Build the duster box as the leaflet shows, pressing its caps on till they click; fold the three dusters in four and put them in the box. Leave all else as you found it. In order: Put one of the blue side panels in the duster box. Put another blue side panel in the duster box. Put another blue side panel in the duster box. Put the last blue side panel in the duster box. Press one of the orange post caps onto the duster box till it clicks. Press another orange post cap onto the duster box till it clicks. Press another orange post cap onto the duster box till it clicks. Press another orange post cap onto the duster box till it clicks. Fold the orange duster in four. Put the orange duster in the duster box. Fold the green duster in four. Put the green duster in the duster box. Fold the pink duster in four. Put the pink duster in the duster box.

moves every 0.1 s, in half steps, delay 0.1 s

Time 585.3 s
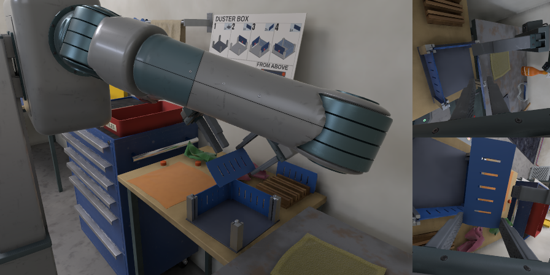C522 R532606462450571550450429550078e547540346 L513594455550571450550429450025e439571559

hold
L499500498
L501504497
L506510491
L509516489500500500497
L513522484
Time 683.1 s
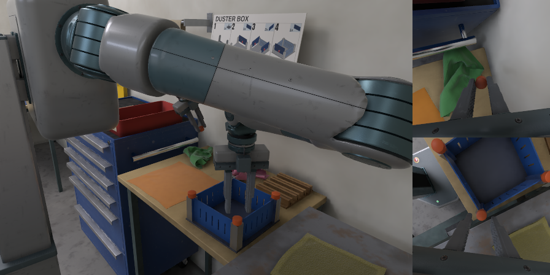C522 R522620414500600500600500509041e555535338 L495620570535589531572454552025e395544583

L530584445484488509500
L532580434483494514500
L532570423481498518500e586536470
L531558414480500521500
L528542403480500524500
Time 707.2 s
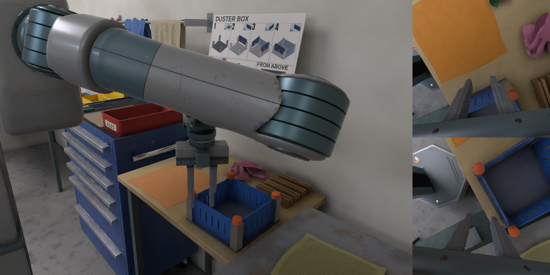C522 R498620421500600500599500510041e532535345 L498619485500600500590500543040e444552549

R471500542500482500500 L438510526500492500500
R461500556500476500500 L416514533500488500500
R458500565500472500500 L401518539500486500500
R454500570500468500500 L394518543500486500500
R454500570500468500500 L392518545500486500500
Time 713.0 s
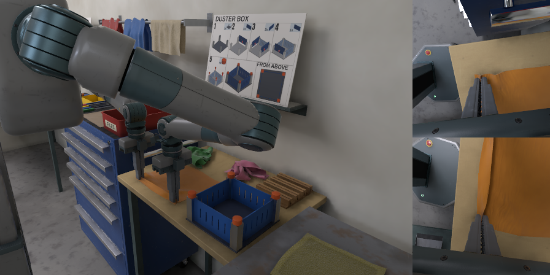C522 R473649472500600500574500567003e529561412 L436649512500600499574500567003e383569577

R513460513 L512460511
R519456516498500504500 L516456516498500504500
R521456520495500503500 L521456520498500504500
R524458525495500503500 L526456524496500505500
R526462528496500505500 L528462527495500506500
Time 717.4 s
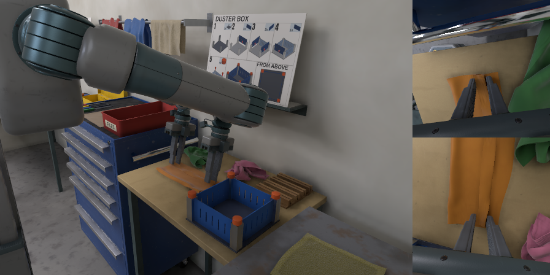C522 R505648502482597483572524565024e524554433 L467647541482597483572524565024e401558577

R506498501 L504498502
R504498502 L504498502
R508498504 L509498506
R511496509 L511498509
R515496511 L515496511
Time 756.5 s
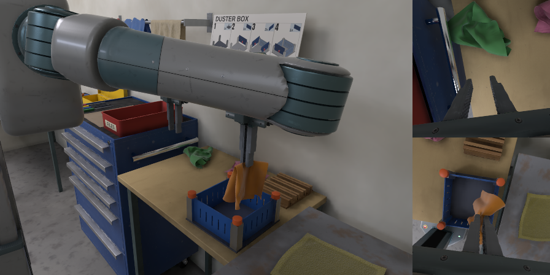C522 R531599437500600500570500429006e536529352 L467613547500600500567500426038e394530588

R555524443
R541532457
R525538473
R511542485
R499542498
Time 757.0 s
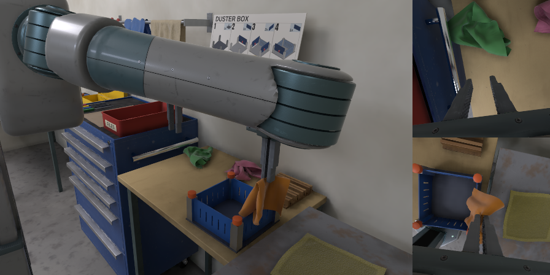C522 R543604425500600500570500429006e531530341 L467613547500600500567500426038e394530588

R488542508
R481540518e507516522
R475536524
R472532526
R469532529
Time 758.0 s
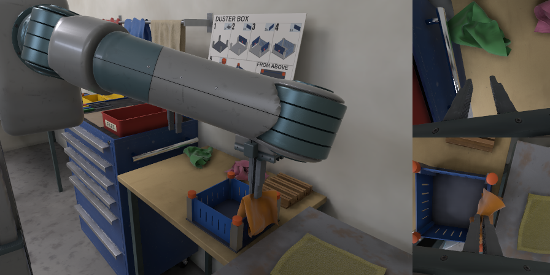C522 R535620433500600500570500429006e533538349 L467613547500600500567500426038e394530588

R471536525
R471536525
R473536524
R474532523
R476530519
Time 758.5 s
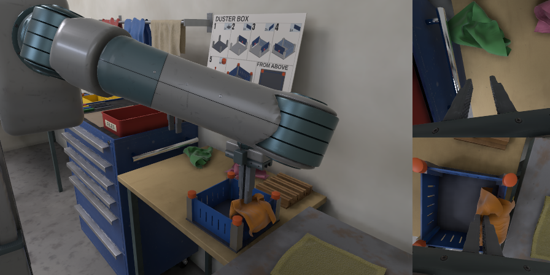C522 R529628438500600500570500429006e534544355 L467613547500600500567500426038e394530588

R481522515
R488514511
hold
R496502501
hold
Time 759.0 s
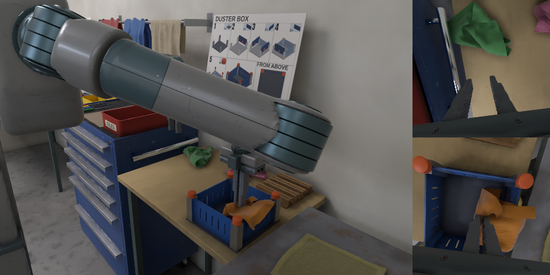C522 R526633442500600500570500429006e534547359 L467613547500600500567500426038e394530588

hold
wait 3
R497498502
hold
hold
hold
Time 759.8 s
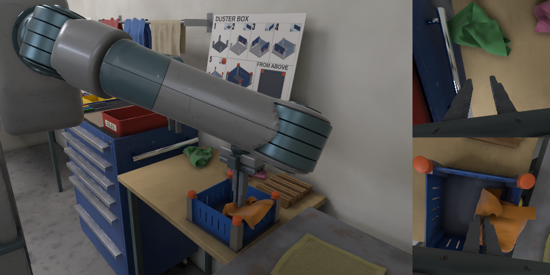C522 R526633442500600500570500429006e534547359 L467613547500600500567500426038e394530588

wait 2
R496500501
R492502503
R488506508
R482510512
R478514517e504510527
R475518520
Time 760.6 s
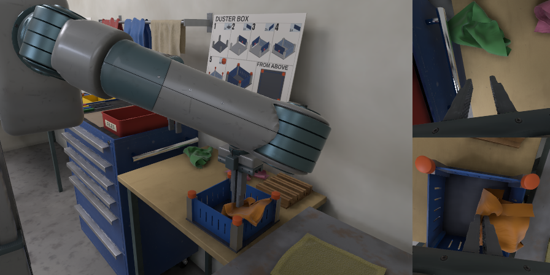C522 R524634443500600500570500429006e534549361 L467613547500600500567500426038e394530588

R474518523
R473520524
R474520523
R474520523
R475520520
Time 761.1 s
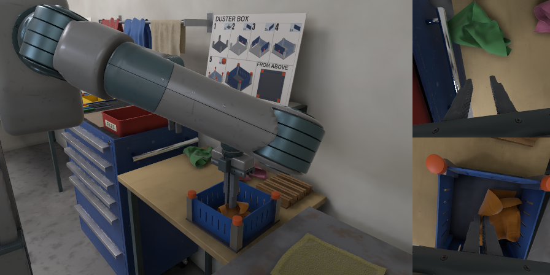C522 R519639448500600500570500429006e534552366 L467613547500600500567500426038e394530588

R476520519
R478520517
R480520516
R480520516
R481518515
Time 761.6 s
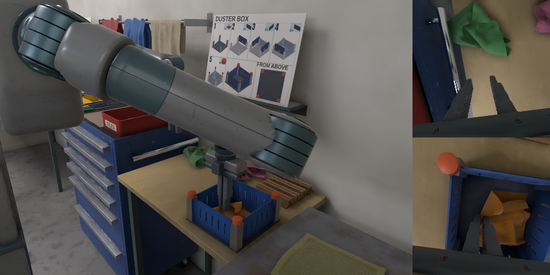C522 R515643452500600500570500429006e533556371 L467613547500600500567500426038e394530588

R487512509
R490508507
hold
hold
hold
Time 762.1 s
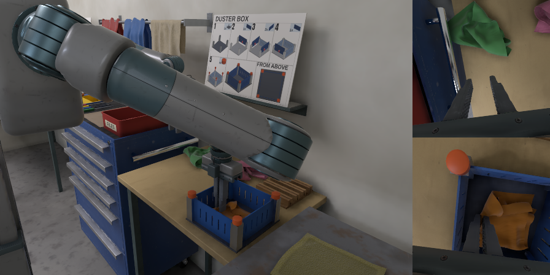C522 R513646454500600500570500429006e532559374 L467613547500600500567500426038e394530588

hold
hold
hold
R499498498500500500505
hold
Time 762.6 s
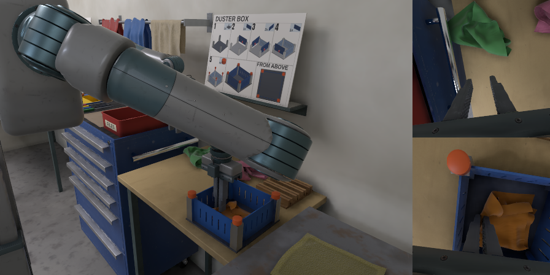C522 R512646454500600500570500429010e532559374 L467613547500600500567500426038e394530588

R501498497
hold
R499498498500500500510
R499498498
hold
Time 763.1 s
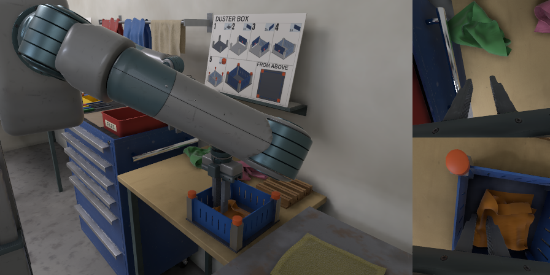C522 R513646454500600500570500429021e532559374 L467613547500600500567500426038e394530588

hold
R499498498500500500504
hold
R499494498
R499488498
R499482498
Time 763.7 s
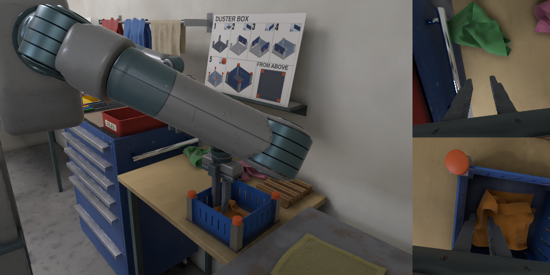C522 R513646454500600500570500429025e532559374 L467613547500600500567500426038e394530588

R497476499
R497470499
R497464499
R501460497
R507458493e511470495
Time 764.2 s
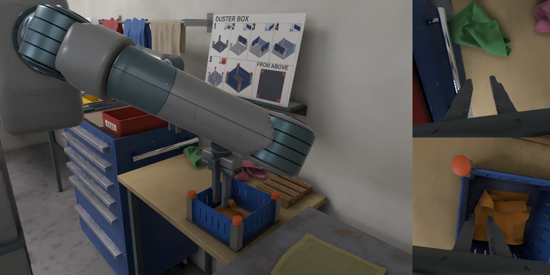C522 R513640454500600500570500429025e533557374 L467613547500600500567500426038e394530588

R513460491e510470490
R517462489
R514468488
R510476490
R505484494
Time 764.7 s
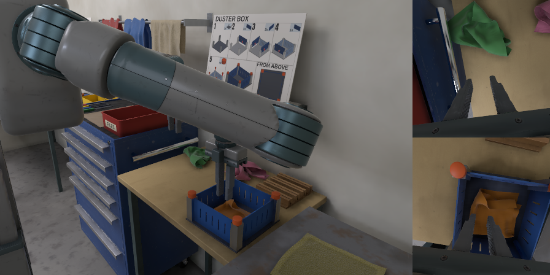C522 R516633452500600500570500429025e535551371 L467613547500600500567500426038e394530588

hold
hold
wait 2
R502502496
R503508493502500499497
R507520485
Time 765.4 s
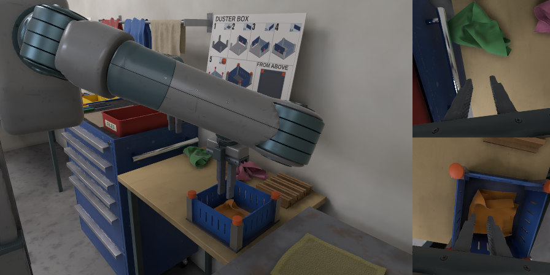C522 R516631452500600500570500429025e535550370 L467613547500600500567500426038e394530588

R509528482
R512538475
R512542475
R511542478
R509538482
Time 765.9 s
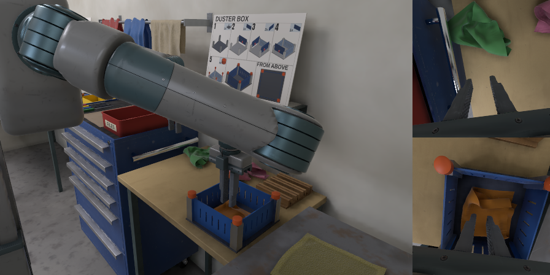C522 R519638448500600500570500429022e534552366 L467613547500600500567500426038e394530588

R508534490
R505528497
R506522501500500500497
R506516505
R511508509
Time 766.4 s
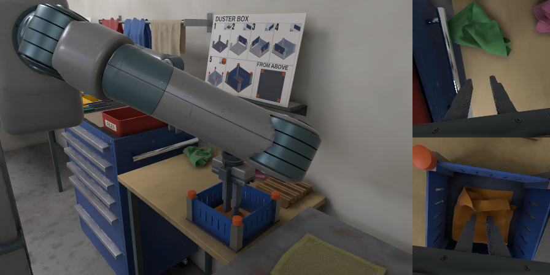C522 R521645446500600500570500429019e532555365 L467613547500600500567500426038e394530588

R513504513
R517500515
R517498518
R517498518
R517498518
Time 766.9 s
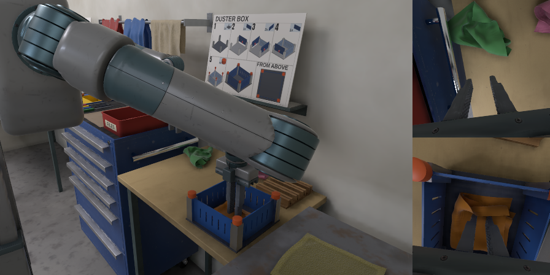C522 R524646449500600500570500429019e533555368 L467613547500600500567500426038e394530588

R519498516
R519498516
R516498516
R513498513e506494520
R510498510
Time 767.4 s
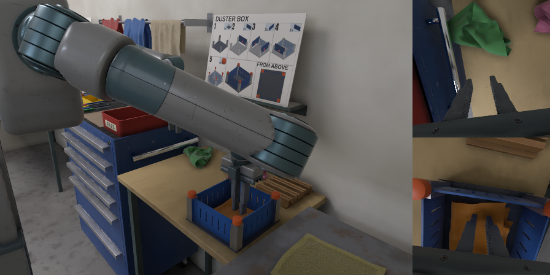C522 R528646453500600500570500429019e533556371 L467613547500600500567500426038e394530588

R507498507
hold
R500498500
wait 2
R497494499
R496488501
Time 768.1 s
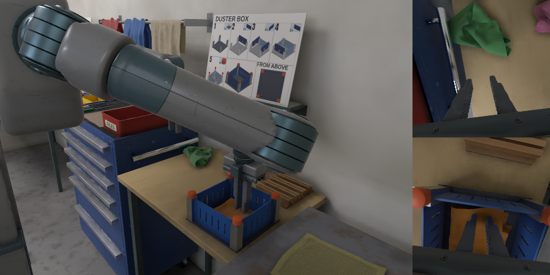C522 R529646454500600500570500429019e534555373 L467613547500600500567500426038e394530588

R492480503
R488472503500500500505
R478470510
R467472515501500502506
R457480522502500503500
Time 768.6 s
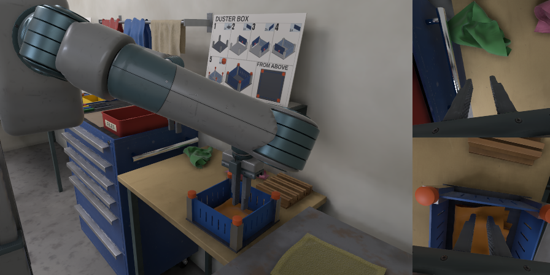C522 R528643455500600500570500429024e534553373 L467613547500600500567500426038e394530588

R452490526502500503503
R454500524502500503500
R462508519
R475514513
R485520506503500501500
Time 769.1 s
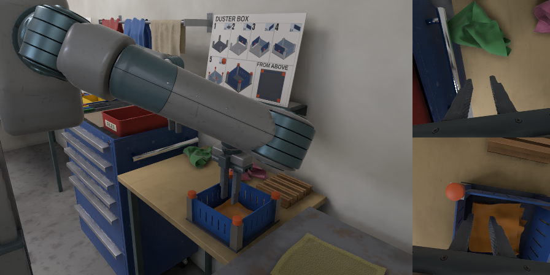C522 R519641460498600502570502429033e534555377 L467613547500600500567500426038e394530588

R491522501
R494524499
R497522499
R497520499
R499514498
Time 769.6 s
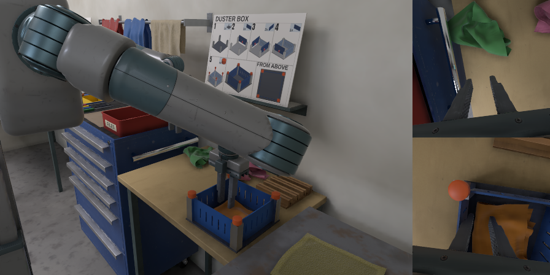C522 R517646461498600503570503429033e533558378 L467613547500600500567500426038e394530588

R499510498
hold
hold
hold
R501500497500500500493
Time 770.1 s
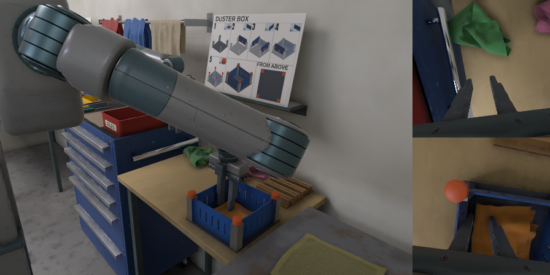C522 R517648461498600503570503429033e532560378 L467613547500600500567500426038e394530588

R501500494500500500486
R504498492
R504498492500500500490
R506498491500500500490
R506500491500500500495
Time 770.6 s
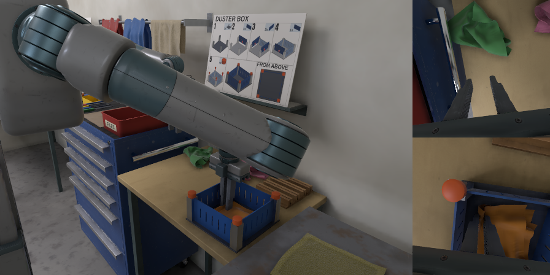C522 R518648460498600503570503429011e532559377 L467613548500600500567500426038e394530588

R506500491500500500495
R508502490
R507504488
hold
hold
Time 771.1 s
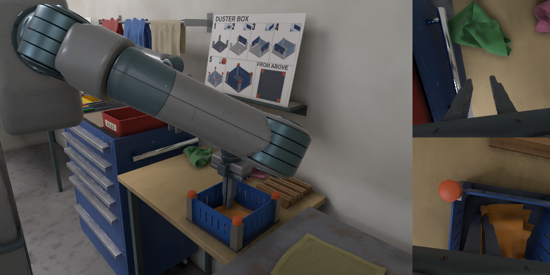C522 R519647459498600503570504429004e533558375 L467613548500600500567500426038e394530588

hold
hold
hold
R495502496
R495498496
R497488495497500499500
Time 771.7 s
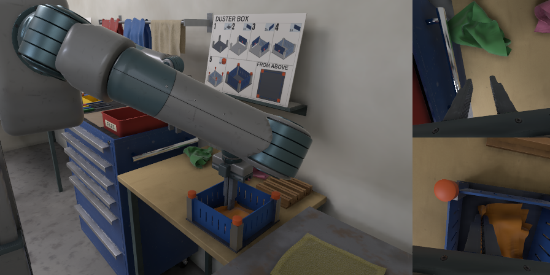C522 R520647459498600503570504429003e533558375 L467613547500600500567500426038e394530588

R498480494
R501468494496500498500e509480506
R503462493e511474505
R505458494498500497500
R506458491
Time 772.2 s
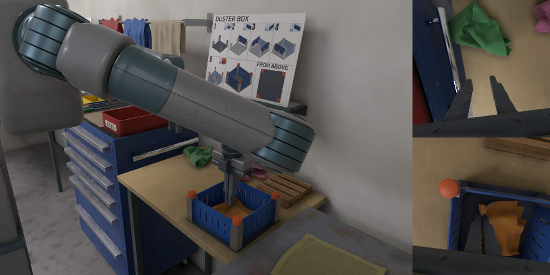C522 R520642458499600501570502429003e534556375 L467613547500600500567500426038e394530588

R507458488
R510456486497500499500
R512454482
R515454480
R517454479
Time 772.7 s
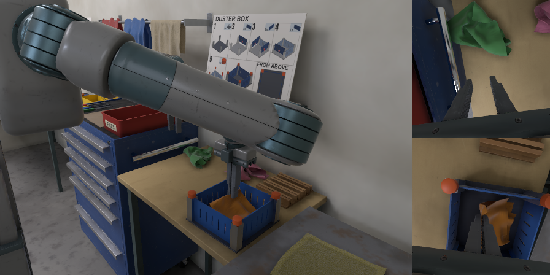C522 R523633455500600500570500429003e535551373 L467613547500600500567500426038e394530588

R517454479
R517454479
R517454479
R517456479
R517456476
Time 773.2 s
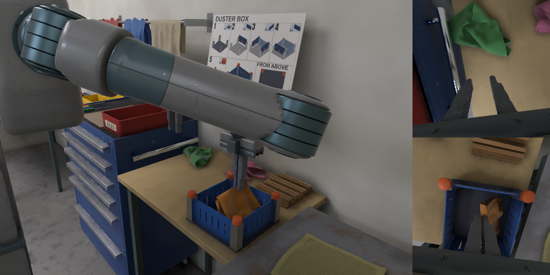C522 R527624451500600500570500429003e536545368 L467613547500600500567500426038e394530588

R517456476
R517456476
R516460477
R515464480
R511472485
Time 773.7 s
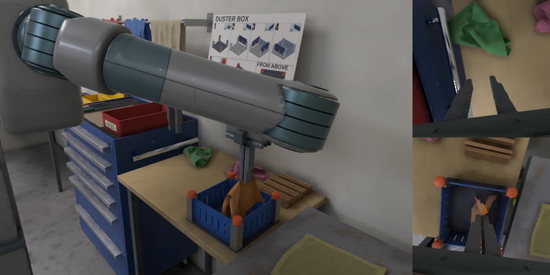C522 R531616446500600500570500429003e537540362 L467613547500600500567500426038e394530588

R505480489
hold
R501494497
hold
hold
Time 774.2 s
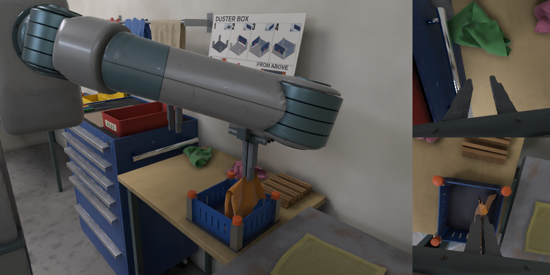C522 R532613445500600500570500429003e537538360 L467613547500600500567500426038e394530588

hold
hold
hold
hold
hold
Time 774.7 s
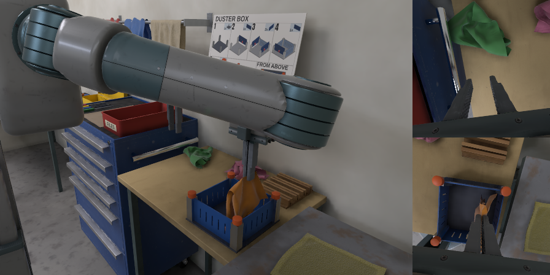C522 R532613445500600499570500429003e537538360 L467613547500600500567500426038e394530588

hold
hold
hold
hold
hold
